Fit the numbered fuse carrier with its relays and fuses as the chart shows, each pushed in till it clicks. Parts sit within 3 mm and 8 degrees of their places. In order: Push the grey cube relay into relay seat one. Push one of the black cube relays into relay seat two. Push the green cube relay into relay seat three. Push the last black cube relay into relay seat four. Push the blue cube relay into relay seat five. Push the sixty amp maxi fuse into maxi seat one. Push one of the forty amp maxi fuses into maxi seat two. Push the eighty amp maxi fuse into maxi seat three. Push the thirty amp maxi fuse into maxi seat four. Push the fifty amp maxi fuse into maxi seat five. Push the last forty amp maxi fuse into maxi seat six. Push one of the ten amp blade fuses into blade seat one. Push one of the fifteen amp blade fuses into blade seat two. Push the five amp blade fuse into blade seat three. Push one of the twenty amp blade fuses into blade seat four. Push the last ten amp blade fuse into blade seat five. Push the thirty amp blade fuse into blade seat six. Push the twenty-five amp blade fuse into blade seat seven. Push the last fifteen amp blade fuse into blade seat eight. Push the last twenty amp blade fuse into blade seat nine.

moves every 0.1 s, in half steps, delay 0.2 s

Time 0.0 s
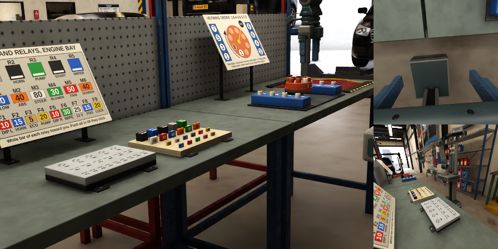C512 R608539689500600500559500581110e658448623

hold
B500500502
B500500508
B500500516
B500500526
R499500498 B500500535
B500500543
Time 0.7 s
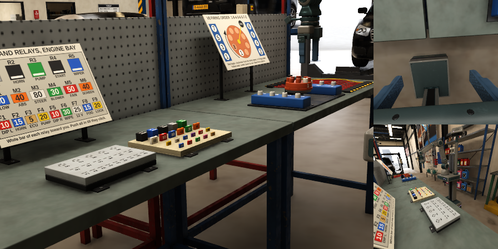C512 R607539688500600500557500582110e658448623

B500500550
B500500556
B500500562
R499500498 B500500568
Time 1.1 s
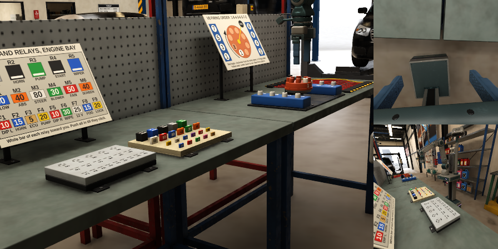C512 R598539678500600500548500588110e655448619

B500500574
B500500580
B500500584
B500500587
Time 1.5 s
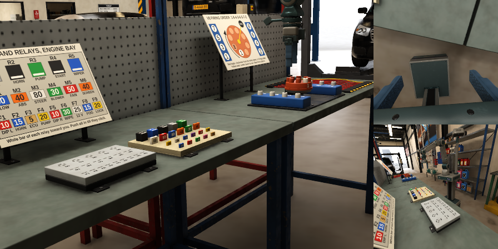C512 R585539660499600500531500595110e652448612

B500500589
B500500591
B500500592
B500500593
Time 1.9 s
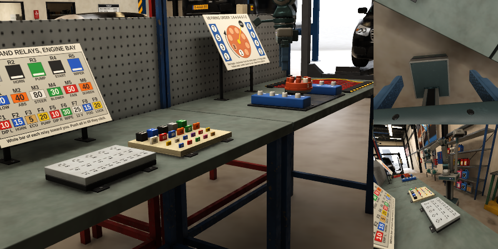C512 R574539634499600500508500600110e650448603

B500500592
B500500590
B500500587
B500500584
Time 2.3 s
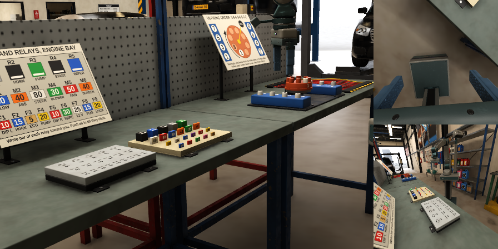C512 R569539603499600500483500598110e651448594

B500500580
B500500575
B500500570
B500500563
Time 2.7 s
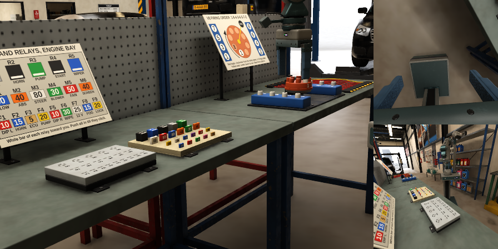C512 R571539575499600500460500592110e653448585

B500500557
B500500549
B500500542
B500500534
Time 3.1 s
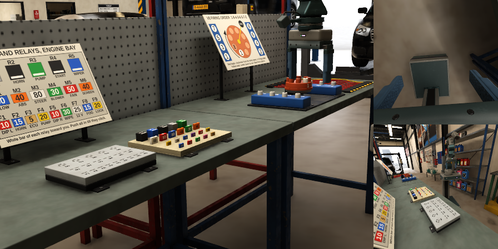C512 R578539554499600500444500583110e657448579

R500500503 B500500526
B500500517
B500500508
R498500501 B503500502
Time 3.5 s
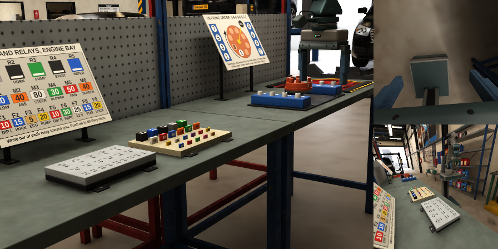C512 R583539543499600500436500577110e659448575

B509500500
B518500499
B527500499
B536500499
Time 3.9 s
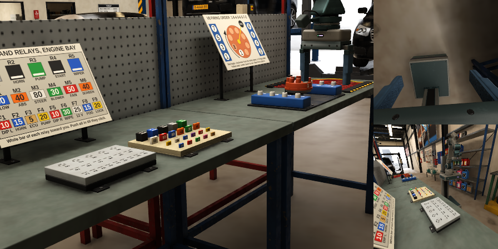C512 R583539541499600500435500576110e658448574

B543500499
B551500499
B557500500
B563500500
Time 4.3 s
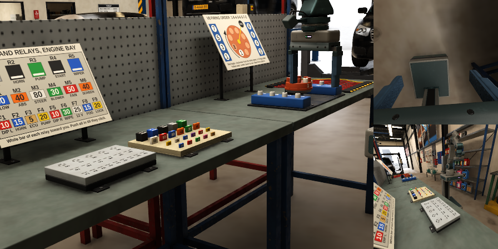C512 R573539533499600500435500576110e648448566

B568500500
B572500499
B575500499
B577500499
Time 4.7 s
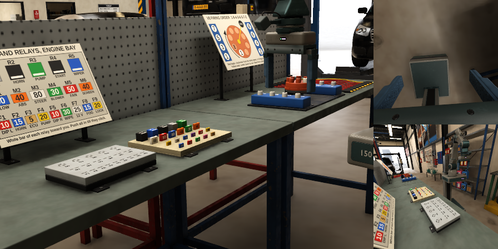C512 R554539517499600500435500576110e630448550

B577500500
B577500500
B575500500
B573500500
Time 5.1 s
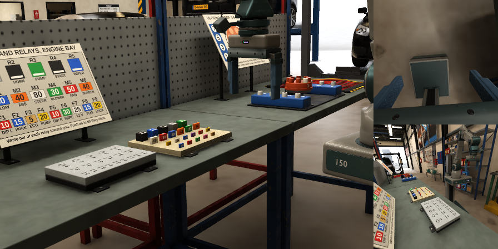C512 R531539498499600500435500576110e606448530

B570500500
B566500499
B560500499
B553500499
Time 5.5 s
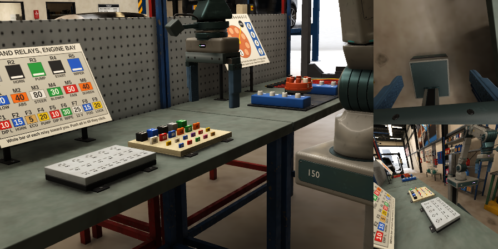C512 R508539479499600500435500576110e584448511

R501498502 B546500500
B539500500
B530500500
B522500500
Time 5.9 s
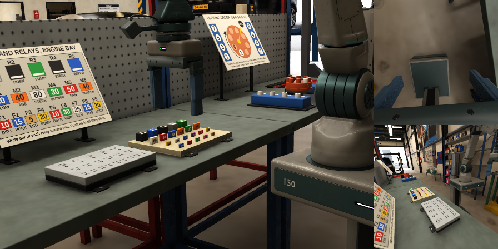C512 R491539464500600500435500576110e567448497

B513500500
B505500499
B500500494
B499500487
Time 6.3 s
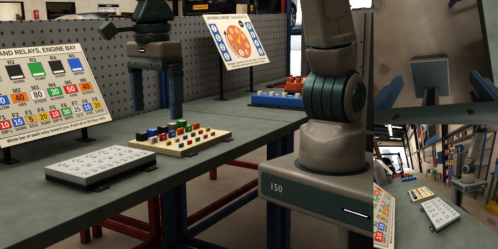C512 R483539458500600500435500576110e560448491

B500500477
B500500468
R500500503 B500500460
B500500453
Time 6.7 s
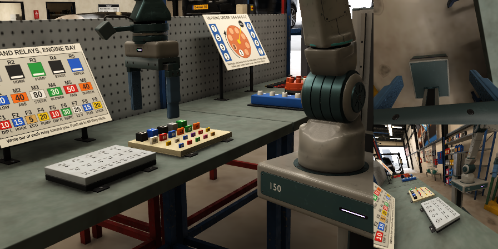C512 R482539461499600500438500578110e559448491

B500500446
B500500439
B500500433
B500500427
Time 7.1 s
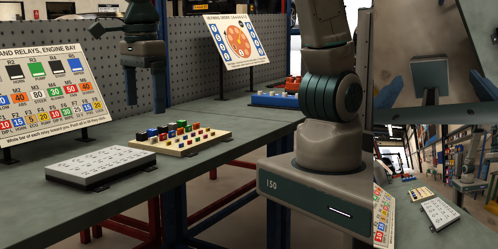C512 R476539475499600500448500585110e556448496

R498500501 B500500422
B500500418
B500500414
B500500411
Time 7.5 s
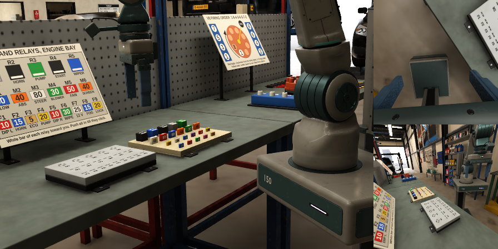C512 R470539498499600500465500594110e553448502

B500500409
B500500409
B500500408
B500500409
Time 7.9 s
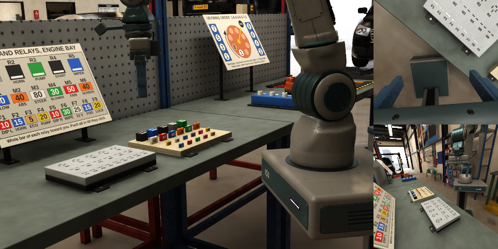C512 R470539528499600500489500599110e551448512

B500500410
B500500412
B500500415
B500500419
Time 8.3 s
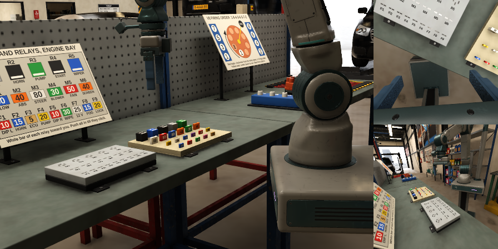C512 R477539557499600500514500599110e551449521

B500500424
B500500429
B500500435
B500500442
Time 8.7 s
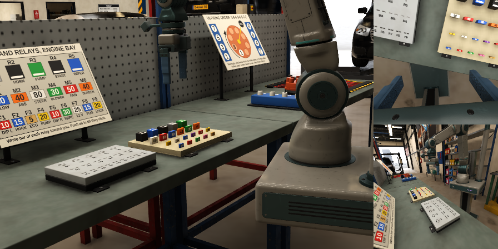C512 R489539581499600500536500593110e553448530

B500500449
B500500457
R499500498 B500500465
B500500473
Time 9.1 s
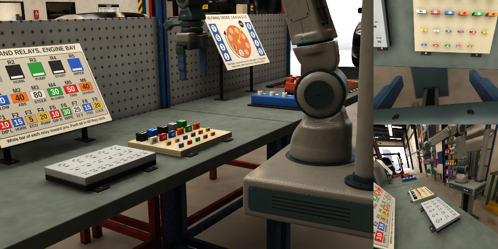C512 R501539597500600500551500586110e556448536

B500500481
B500500490
R499500498
hold
